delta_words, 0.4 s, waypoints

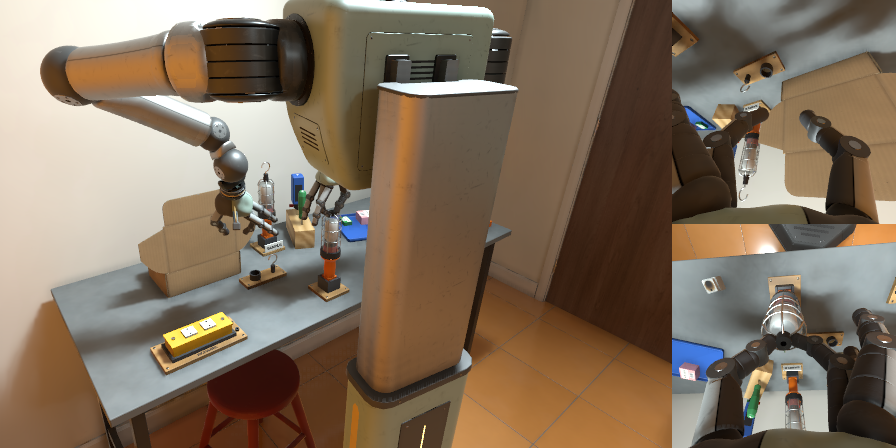R 13 504 1136, 1 100 1, -76 2 -65, 11, tips 0 -16 144, 23 78 145, 0 13 145, -23 78 145. L -241 542 1068, -8 91 41, -98 0 -18, 34, tips 0 27 145, 23 -103 129, 0 -25 147, -23 -102 129. Camera 1518, 2 43 90, 100 -5 0

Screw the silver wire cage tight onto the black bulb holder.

R right 1 down 2 away 1 cw 50 close 11t500519491i500500500m500473486 L right 0 tipaway 0 open 1t500500500i500500500m500500500r500499500
